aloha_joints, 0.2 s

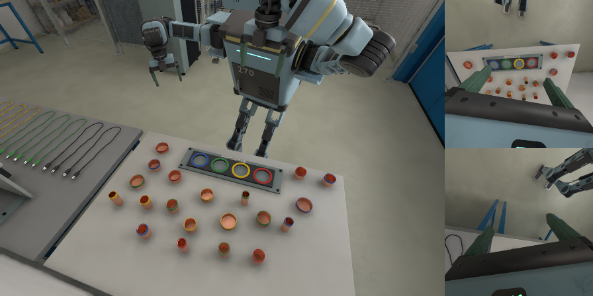R joints 110 80 -75 126 104 -97 0, 359 -356 189, -4 12 -99, -72 68 11, 110. L joints 143 32 -77 95 121 -115 74, 406 149 423, 0 0 -100, 0 100 0, 110. Torso joints 444. Base. Camera 971 388 727, -54 -37 -75, -56 83 0
[2.495, 0.557, -1.339, 1.664, 2.119, -2.001, 1.285, 1.00, 1.915, 1.404, -1.302, 2.193, 1.808, -1.699, 0.008, 1.00, 0.444, 0.000, 0.000, 0.000]

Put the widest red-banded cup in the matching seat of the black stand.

[2.495, 0.558, -1.339, 1.664, 2.119, -2.000, 1.285, 1.00, 1.980, 1.363, -1.377, 2.217, 1.775, -1.700, -0.038, 1.00, 0.444, 0.000, 0.000, 0.000]
